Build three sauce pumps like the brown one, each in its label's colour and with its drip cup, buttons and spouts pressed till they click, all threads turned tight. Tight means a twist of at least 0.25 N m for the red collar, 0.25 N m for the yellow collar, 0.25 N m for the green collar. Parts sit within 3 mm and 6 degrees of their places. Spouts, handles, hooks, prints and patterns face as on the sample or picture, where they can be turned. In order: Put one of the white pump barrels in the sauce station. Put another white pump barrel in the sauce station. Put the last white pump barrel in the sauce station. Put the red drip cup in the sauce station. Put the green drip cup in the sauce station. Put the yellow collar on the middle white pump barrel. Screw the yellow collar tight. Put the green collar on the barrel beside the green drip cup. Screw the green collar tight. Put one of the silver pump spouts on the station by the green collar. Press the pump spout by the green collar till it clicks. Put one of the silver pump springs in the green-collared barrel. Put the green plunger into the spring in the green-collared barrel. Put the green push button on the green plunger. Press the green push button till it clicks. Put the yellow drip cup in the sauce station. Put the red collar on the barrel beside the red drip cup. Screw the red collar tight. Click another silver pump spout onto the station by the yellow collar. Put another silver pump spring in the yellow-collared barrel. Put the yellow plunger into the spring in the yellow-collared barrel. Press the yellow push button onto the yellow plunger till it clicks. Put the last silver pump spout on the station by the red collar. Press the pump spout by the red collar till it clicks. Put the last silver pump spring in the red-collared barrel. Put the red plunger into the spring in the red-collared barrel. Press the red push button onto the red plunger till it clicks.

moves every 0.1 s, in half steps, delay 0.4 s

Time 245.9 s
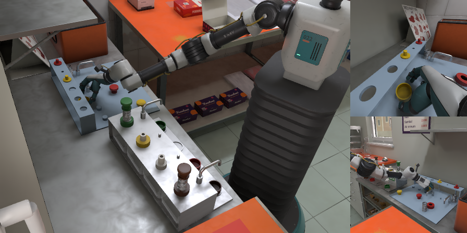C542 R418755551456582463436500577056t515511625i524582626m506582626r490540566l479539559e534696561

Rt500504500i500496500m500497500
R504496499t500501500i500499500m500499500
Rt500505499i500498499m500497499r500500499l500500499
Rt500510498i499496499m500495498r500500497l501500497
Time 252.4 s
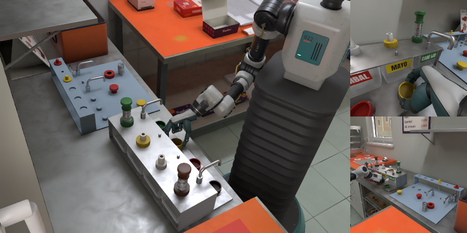C542 R516755489490583445402500518043t516517624i524575625m506576625r490543556l478542550e599721572

R501490498
R500492500
R500496500
R500504500
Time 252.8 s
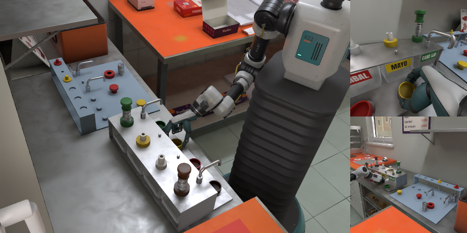C542 R516755489490583445402500517043t516517624i524575625m506576625r490543556l478542550e598721572

R501508498
hold
hold
hold
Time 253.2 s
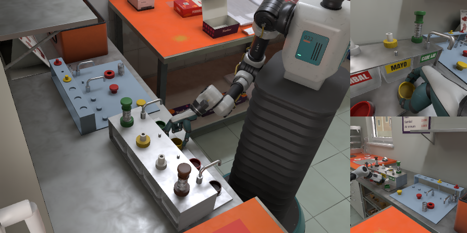C542 R516755489490583445402500518043t516517624i524575625m506576625r490543556l478542550e598721572

R499500498t499507499i500497500m500496499
R499502498t501500500i500500501m500499500
Rt500498500i500502500m500502500
Rt500496500i500504499m500505500
Rt499493500i500509499m500510500r500499502l500499501
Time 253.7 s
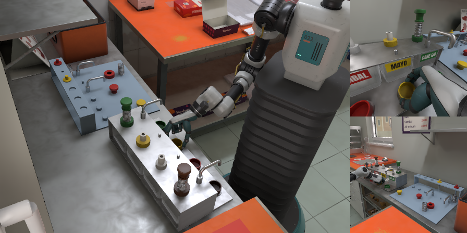C542 R516755489490583445402500518043t516517624i524575625m506576625r490543556l478542550e598721572

R501498498r500497503l501498505
Rt499497500m500504500r500498506l500499504
Rr500499504l500500504
Ri500500501l500499504
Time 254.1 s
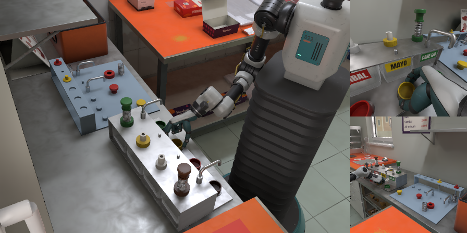C542 R516756489490583445402500518050t516513624i524578625m506579625r490543556l478542550e598721572

R499500496r500500502
R497500497r500500502l501499503
Rr500500502
Rr500500502
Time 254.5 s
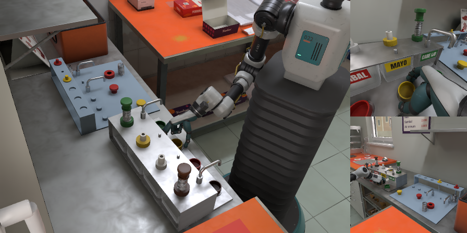C542 R516756489490583445402500518061t515508624i524585625m506585625r490541561l478541556e599721572

Rr500500502
Rr500500502
R501490498
R501470498
